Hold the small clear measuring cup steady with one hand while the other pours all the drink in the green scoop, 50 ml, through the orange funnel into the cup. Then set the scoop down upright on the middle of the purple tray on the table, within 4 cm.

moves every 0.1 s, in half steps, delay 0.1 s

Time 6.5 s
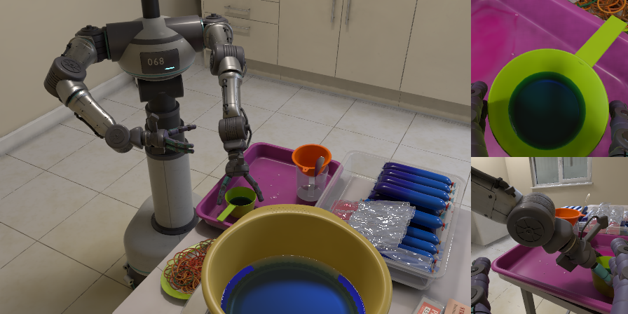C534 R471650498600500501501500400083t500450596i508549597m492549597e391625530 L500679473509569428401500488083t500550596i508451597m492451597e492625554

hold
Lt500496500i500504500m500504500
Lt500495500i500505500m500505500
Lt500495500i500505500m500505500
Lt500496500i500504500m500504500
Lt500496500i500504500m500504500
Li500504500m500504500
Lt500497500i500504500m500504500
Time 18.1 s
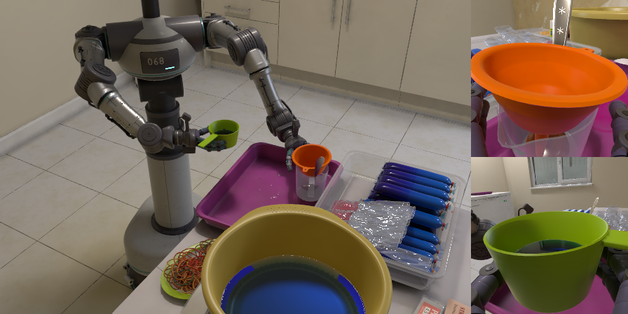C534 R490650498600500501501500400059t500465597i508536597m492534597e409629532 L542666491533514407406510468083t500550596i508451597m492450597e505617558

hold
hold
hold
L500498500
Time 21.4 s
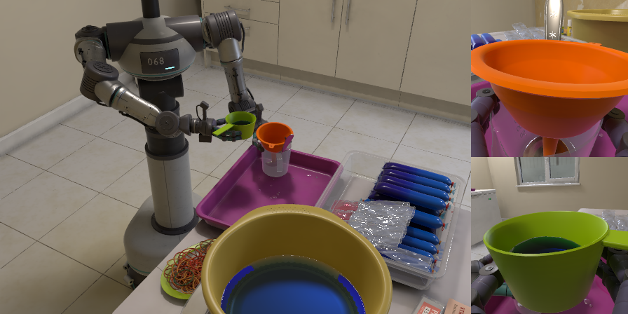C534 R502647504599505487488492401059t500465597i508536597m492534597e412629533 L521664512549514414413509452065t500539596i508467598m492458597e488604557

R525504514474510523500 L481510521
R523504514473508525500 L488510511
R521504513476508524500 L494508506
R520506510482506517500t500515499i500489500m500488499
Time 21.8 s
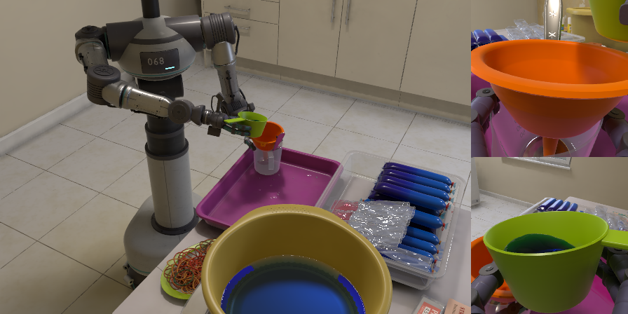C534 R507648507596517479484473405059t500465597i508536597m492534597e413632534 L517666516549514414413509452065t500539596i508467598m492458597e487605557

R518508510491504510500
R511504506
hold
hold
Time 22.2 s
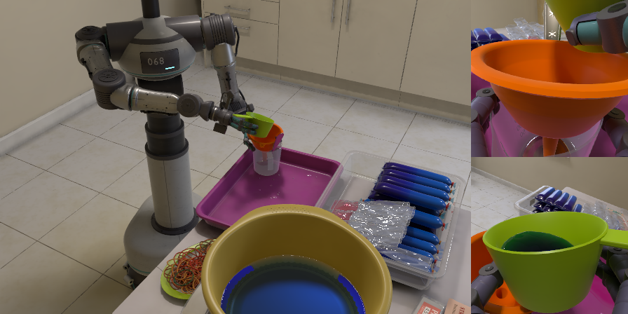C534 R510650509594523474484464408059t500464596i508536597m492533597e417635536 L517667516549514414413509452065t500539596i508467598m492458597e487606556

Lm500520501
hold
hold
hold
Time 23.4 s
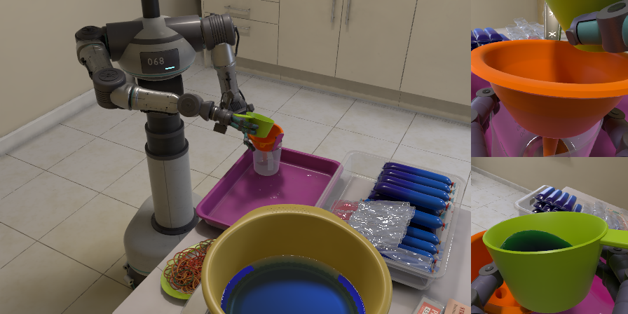C534 R510650508593525474486460410059t500464596i508536597m492533597e417632535 L517667516549514414413509452065t500539596i508467598m492458597e487606556

R503494499476490522500
R502494501479492521500
R502494501482496515500
R502496501488496511500
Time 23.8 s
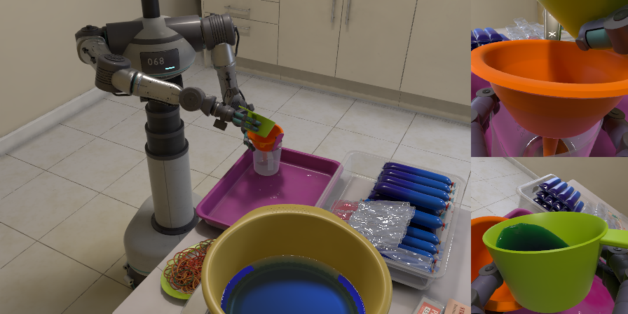C534 R511649508591534475498445417059t500464596i508536597m492533597e421622537 L517667516549514414413509452065t500539596i508467598m492458597e487606556

R502498501494498506500
R501498503497498503500
R499498502497498503500
R500498500497498503500
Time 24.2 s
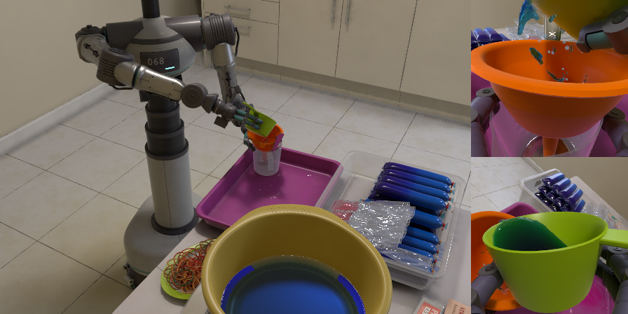C534 R511649508589537475502441419059t500464596i508536597m492533597e421621537 L517667516549514414413509452065t500539596i508467598m492458597e487606556

R500500500497500503500
hold
R501498503497498501500
R501498503497498501500
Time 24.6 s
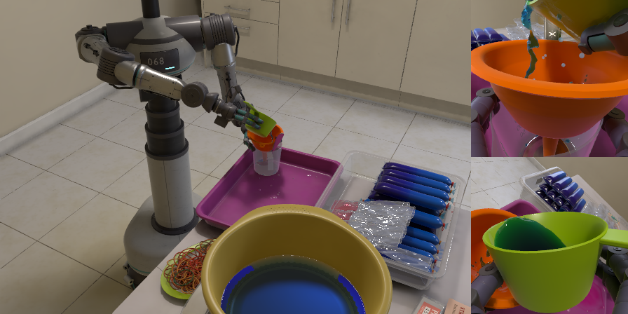C534 R511649508589538474503439421059t500464596i508536597m492533597e422620537 L517667516549514414413509452065t500539596i508467598m492458597e487606556

R500500500497500503500
R500500500497500503500
R501498503497498503500
hold
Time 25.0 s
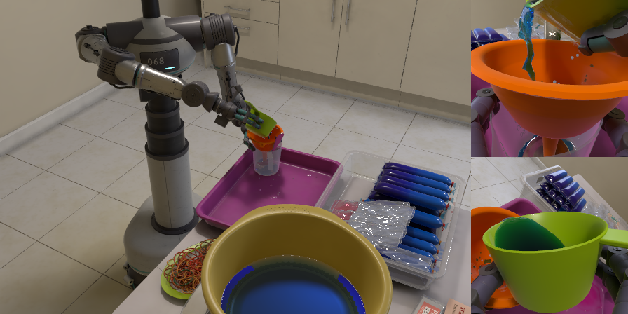C534 R511649508588539474505438422059t500464596i508536597m492533597e422620538 L517667516549514414413509452065t500539596i508467598m492458597e487606556

R501498503497498501500
R500500500497500503500
R500500500497500503500
R501498503497498503500
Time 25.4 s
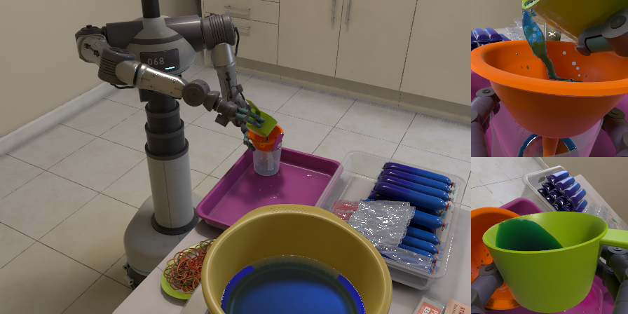C534 R512649509588541474507436424059t500464596i508536597m492533597e423620538 L517667516549514414413509452065t500539596i508467598m492458597e487606556

R501498503497498501500
R500498500496500501500
R500498500495500503500
R501498503497498503500
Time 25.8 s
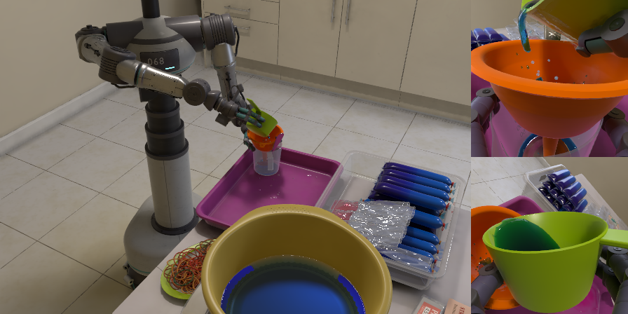C534 R512648509587541474509434425059t500464596i508536597m492533597e423620538 L517667516549514414413509452065t500539596i508467598m492458597e487606556

R501498503497498503500
R500500500497498503500 Li500507500m500521501
R500498500497498503500
R501498503497500503500
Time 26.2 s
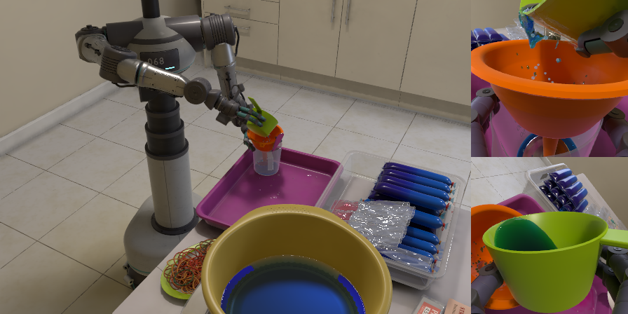C534 R512648509587543474511433427059t500464596i508536597m492533597e423620538 L517667516549514414413509452065t500539596i508467598m492458597e487606556

R501498503495500503500
R501498503495498503500
R501498503497498503500
R501500503497498503500
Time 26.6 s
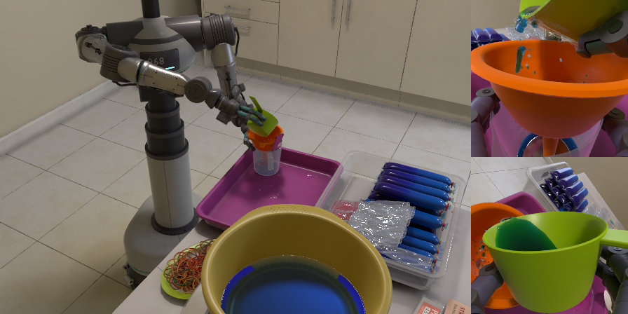C534 R512648509586544473513431429059t500464596i508536597m492533597e424619539 L517667516549514414413509452065t500539596i508467598m492458597e487606556

R501500503495498503500
R501498503495498503500
R501498503497500503500
R501498503497500503500
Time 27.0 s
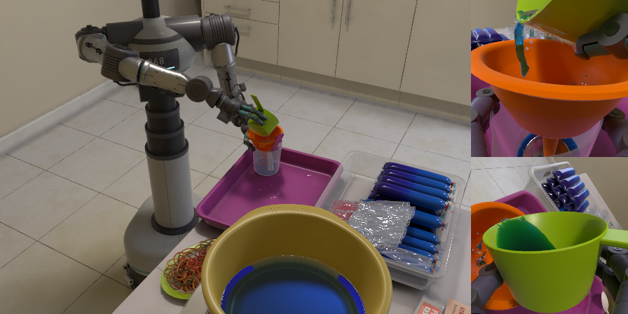C534 R513648510585545473516429432059t500464596i508536597m492533597e424619539 L517667516549514414413509452065t500539596i508467598m492458597e487606556

R501498503495498503500
R502498501495498503500
R502498501494498505500
R501500503494498505500
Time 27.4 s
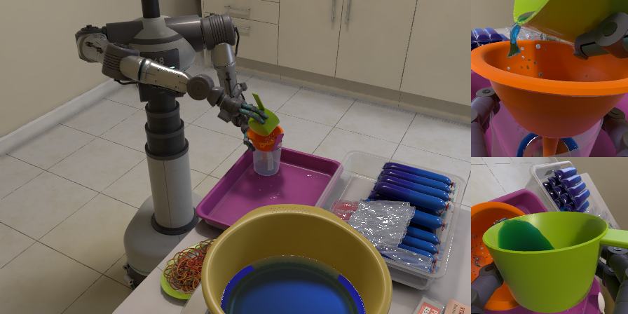C534 R513648510584546472518427434059t500464596i508536597m492533597e425618540 L517667516549514414413509452065t500539596i508467598m492458597e487606556

R501498503495498503500
R501498503497498503500
R501498503496498505500
R501500503494498505500
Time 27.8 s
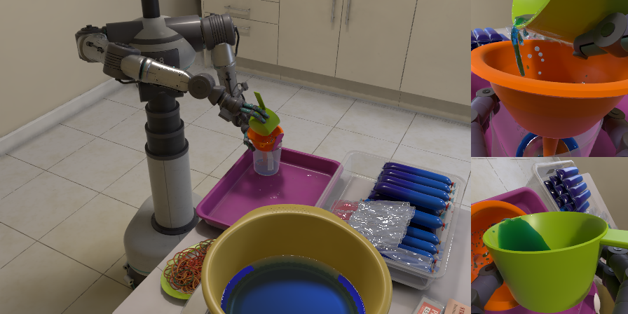C534 R513648510584547472521425437059t500464596i508536597m492533597e425618540 L517667516549514414413509452065t500539596i508467598m492458597e487606556

R501498503493498502500
R501498504495498503500
R501498504494498505500
R501498503494498505500
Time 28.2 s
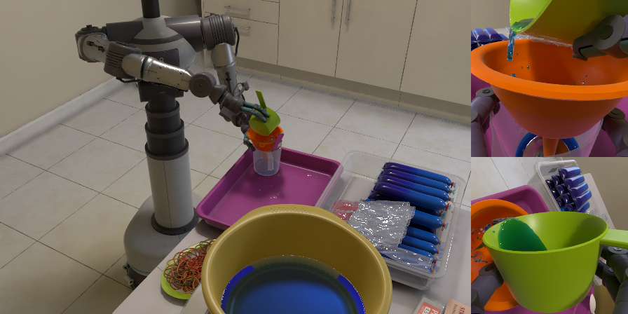C534 R514648511583548471524423441059t500464596i508536597m492533597e426617541 L517667516549514414413509452065t500539596i508467598m492458597e487606556

R501498503494498505500
R503498503492498504500
R503498503492498504500
R501498503494498505500
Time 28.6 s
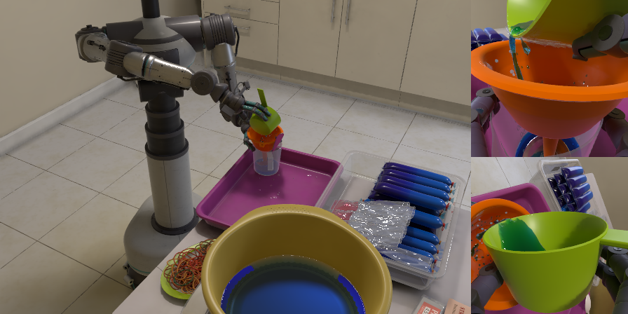C534 R514648511582549470527421445059t500464596i508536597m492533597e427617541 L517667516549514414413509452065t500539596i508467598m492458597e487606556

R501498503494498506500
R501496503492498506500
R499496502492498506500
R498496499492498504500 Lt500482499i500510499m500518500
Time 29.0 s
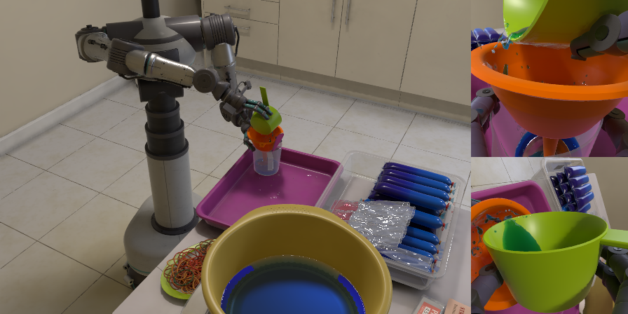C534 R515647512580551469531420449059t500464596i508536597m492533597e428616542 L517667516549514414413509452065t500539596i508467598m492458597e487606556

R499498497492498506500
R497498495490496505500
R495496494490496505500 Lt500484500i500508500m500517501
R496496492489496507500 Lt500486501i500507500m500516501
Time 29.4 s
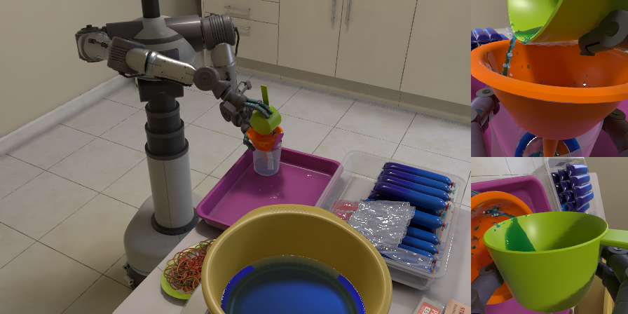C534 R514647511579552467536418456059t500464596i508536597m492533597e428615542 L517667516549514414413509452064t500539596i508468597m492458596e487606556

R496496492487496508500 Lt500489501i500505500m500514501
R495494494484496510500 Lt500491501i500504500m500512501
R497494495482494511500 Lt500491501i500502500m500511501
R502492501477492514500 Lt500492501m500510501
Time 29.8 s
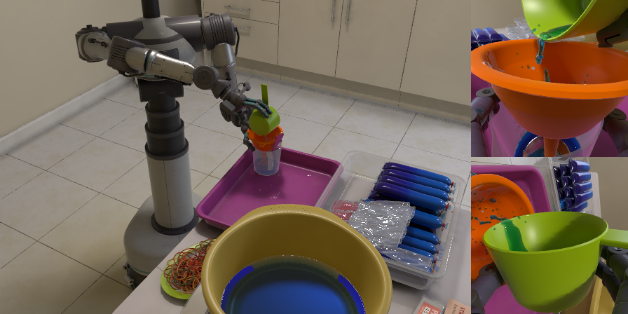C534 R513646509576553464542416466059t500464596i508536597m492533597e428614543 L517667516549514414413509452066t500540596i508468597m492458596e487606556

R506492506472492514500
R506492508475492513500 Lt500491501m500511501
R504494508482494509500 Lt500490501i500503500m500512501
R501498504490498505500 Lt500489501i500504500
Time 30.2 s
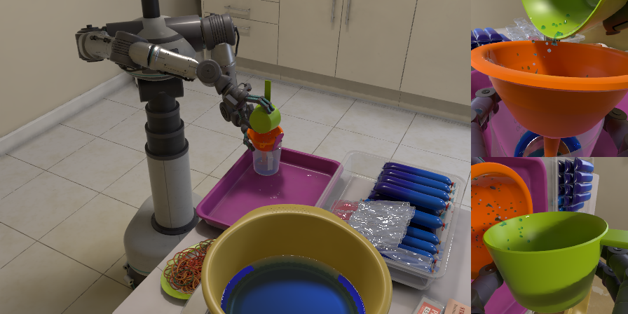C534 R514644510574553459552416484059t500464596i508536597m492533597e430612545 L517667516549514414413509452066t500540596i508467597m492458596e487606556

hold
hold
hold
Lt500490501i500503500
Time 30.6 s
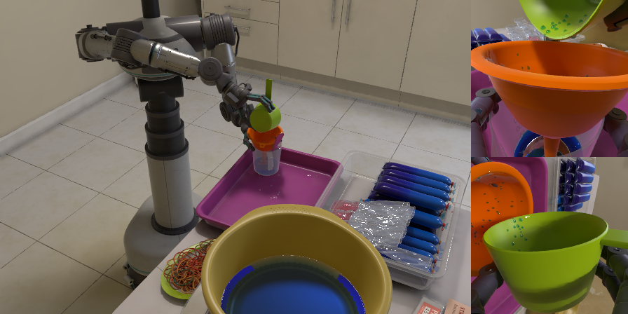C534 R514644511573553457553416487059t500464596i508536597m492533597e431612545 L517667516549514414413509452066t500540596i508467597m492458596e487606556

hold
hold
hold
hold
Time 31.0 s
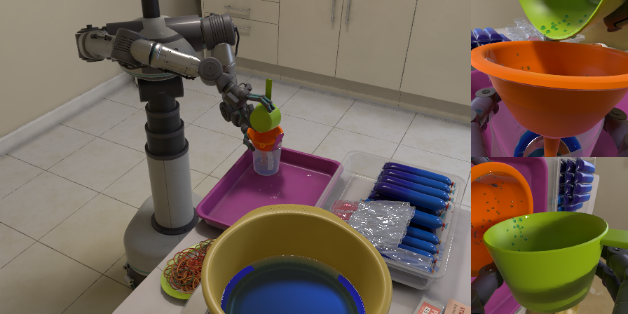C534 R514644511573553457553416487059t500464596i508536597m492533597e431612545 L517667516549514414413509452066t500540596i508467597m492458596e487606556

R496492499506500495500
R493486496511500491500
R490488493521502488500
R488492492528502484500
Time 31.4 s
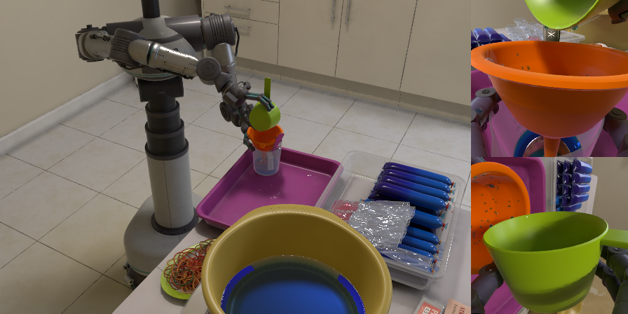C534 R513643510575553460550415481059t500464596i508536597m492533597e428612543 L517667516549514414413509452066t500540596i508467597m492458596e487606556

R488494492531502481500
R488494492531502481500
R488496492529504480500
R488496492529504480500
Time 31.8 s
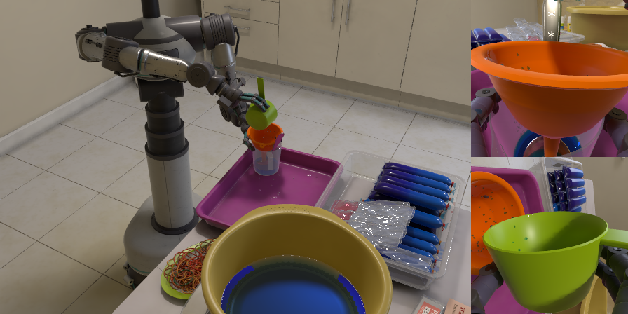C534 R511641508582550471537416461059t500464596i508536597m492533597e423615539 L517667516549514414413509452066t500540596i508467597m492458596e487606556

R488496492531502481500
R488498492531502481500
R488500492531502483500
R487500494531504483500
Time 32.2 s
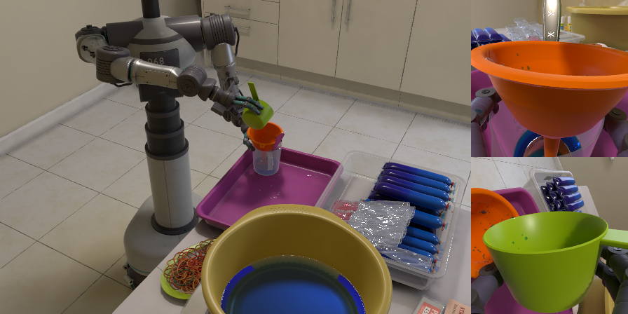C534 R509641506588544480525423441059t500464596i508536597m492533597e419621536 L517667516549514414413509452066t500540596i508467597m492458596e487606556

R489500494531504481500 L503494497
R490500493531502481500 L507490492
R488500492531502481500 L516486482
R488500492529504480500 L528484471500502500500
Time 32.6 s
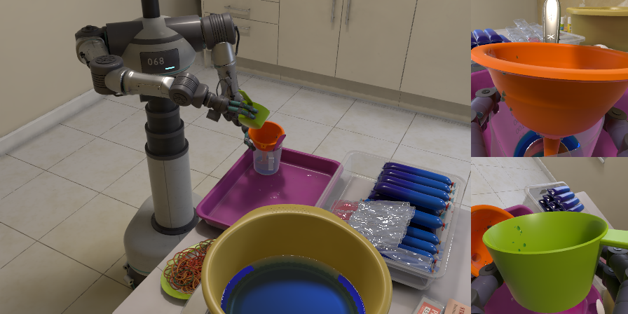C534 R507641505592537487515435426059t500464596i508536597m492533597e417626535 L518666515549514414413509452066t500540596i508467597m492458596e487605557

R489502494529504480500 L538486460500506500500
R489504494531502481500 L546490454500510500500
R488504492531502481500 L549494451500514500500
R488502492531502481500 L549498451500514500500
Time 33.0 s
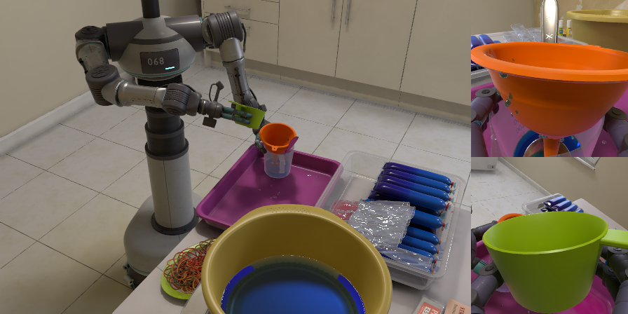C534 R504641503596525492505452412059t500464596i508536597m492533597e414633534 L526663507546514412411509455066t500540596i508467597m492458596e492605558

R490502493531504481500 L549500451501514498500e532530498
R489504494531504481500 L547502452500512500500
R489506494531502481500 L539506458500510500500
R489508494529502482500 L534508467500506500500
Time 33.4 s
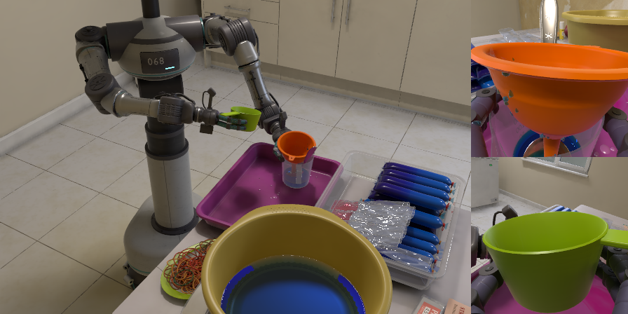C534 R501642502599512494497477403059t500464596i508536597m492533597e413641535 L537664495536514408407509465066t500540596i508467597m492458596e502612558

R486512491529504482500 L525508474
R483516488526504483500 L516508482
R484522491516502488500 L510508488
R489524494 L506506495
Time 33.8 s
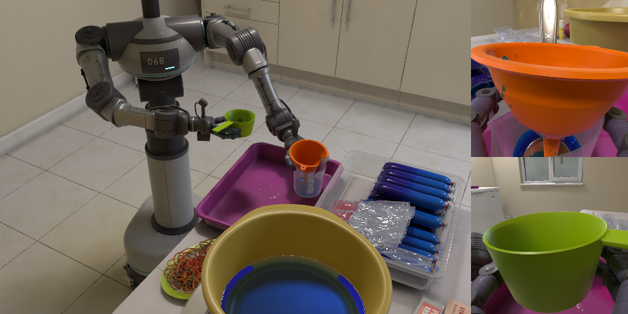C534 R499645500600502493493497400059t500464596i508536597m492533597e412646537 L542665490534514407406509467066t500540596i508467597m492458596e504617558

R495516496 L503502499
hold
hold
hold
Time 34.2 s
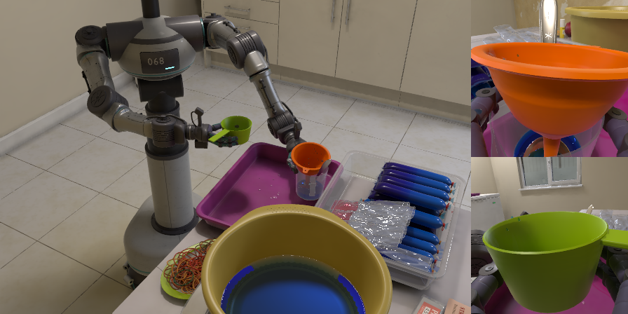C534 R497648499600500493493499400059t500464596i508536597m492533597e412648538 L543666489534514407406509467066t500540596i508467597m492458596e505619558

hold
hold
hold
hold
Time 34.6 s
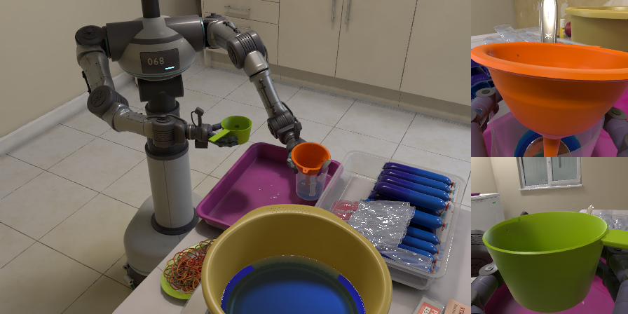C534 R497648499600500493493499400059t500464596i508536597m492533597e412648538 L543666489534514407406509467066t500540596i508467597m492458596e505619558

Lt500495500i500502500m500507501
Lt500501500i500500501m500500501
Li500499500m500499500
Li500499500
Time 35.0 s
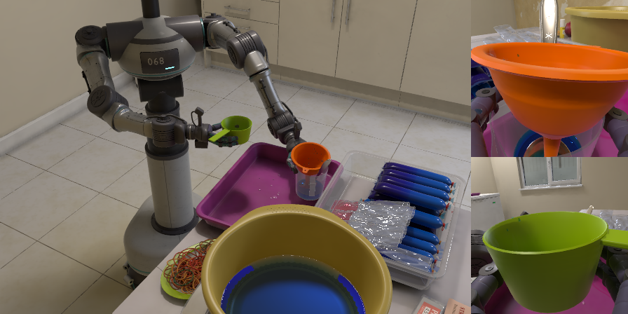C534 R498648499600500493493499400059t500464596i508536597m492533597e412648538 L543666489534514407406509467067t500541596i508467597m492457596e505619558

Lt500500501i500499500m500499500
Lt500501500i500498500
Lt500505500i500495500m500495500
Lt500507500i500488500m500494501
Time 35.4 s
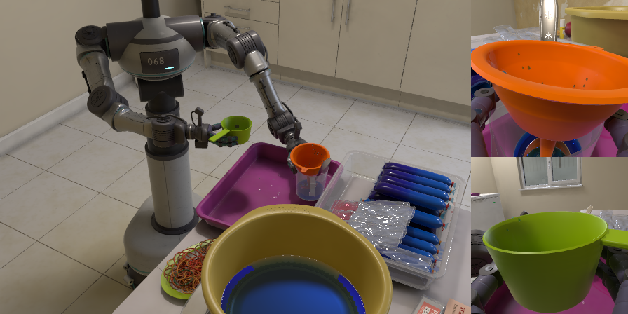C534 R497648499600500493493499400059t500464596i508536597m492533597e412648538 L543666489534514407406509467071t500543596i508465597m492455596e505619558

Lt500507500i500487500m500496501
Li500490499
hold
hold
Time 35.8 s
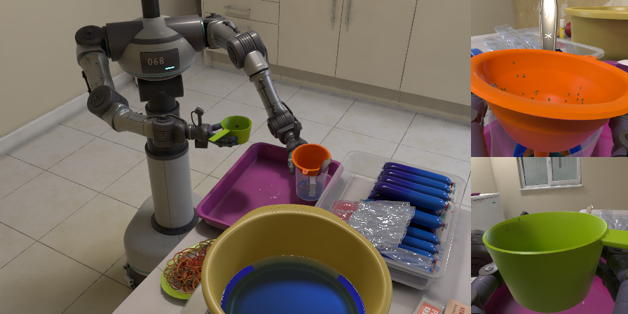C534 R497648499600500493493499400059t500464596i508536597m492533597e412648538 L543666489534514407406509467083t500550596i508452597m492450596e505619558

hold
hold
hold
hold
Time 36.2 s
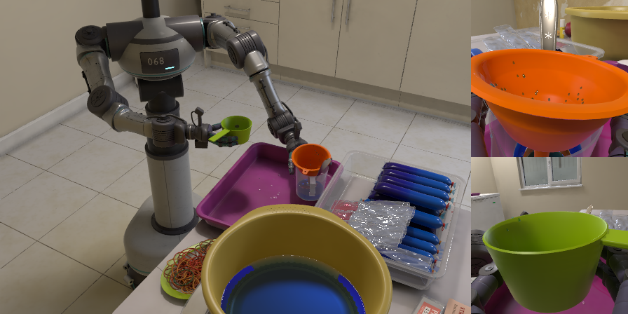C534 R497648499600500493493499400059t500464596i508536597m492533597e412648538 L543666489534514407406509467083t500551596i508451597m492450597e505619558

L496498507
L491496520
L481488540
L469476564500502500500
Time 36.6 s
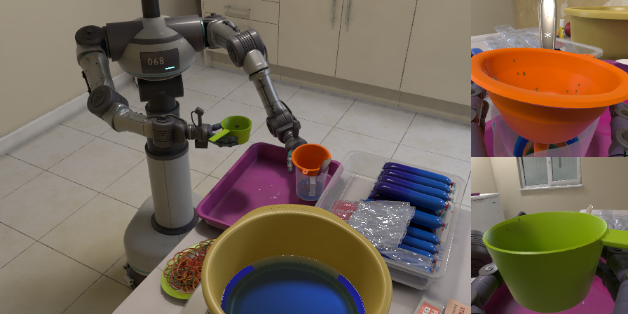C534 R497648499600500493493499400059t500464596i508536597m492533597e412648538 L542666492534514407406509467083t500551596i508451597m492450597e504614558

L460464573508504502500e475424513
L455454568518508504500
L454448559525512506500
L454446551529512507500
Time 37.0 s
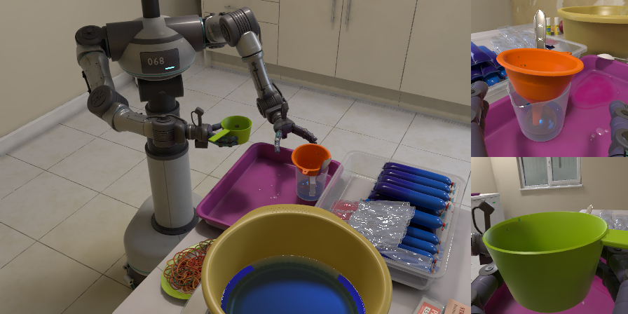C534 R497648499600500493493499400059t500464596i508536597m492533597e412648538 L533658507530523407405510472083t500550596i508451597m492450597e498596563

L454444544531512508500
L452442539533514508500
L451440535533514508500
L451440528531514508500
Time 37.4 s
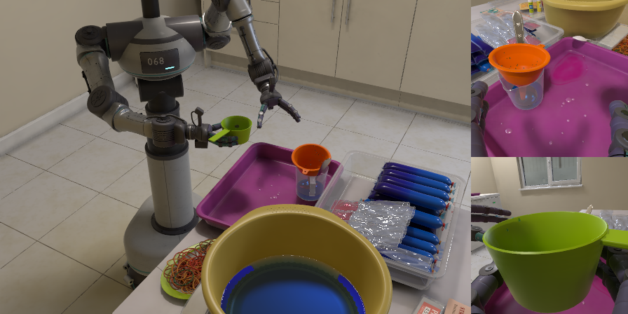C534 R497648499600500493493499400059t500464596i508536597m492533597e412648538 L522646516519545413402509484083t500550596i508451597m492450597e492578577

L449440522531514508500
L447440515532512506500
L444440503532512506500
L443442488532512506500
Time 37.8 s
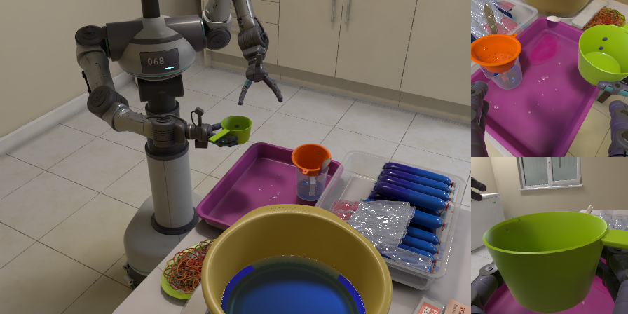C534 R497648499600500493493499400059t500464596i508536597m492533597e412648538 L512635520509563423400506494083t500550596i508451597m492450597e495571592

L450456467530512505500
L456482446529512507500
L466502441523510505500
L482514452511506504500
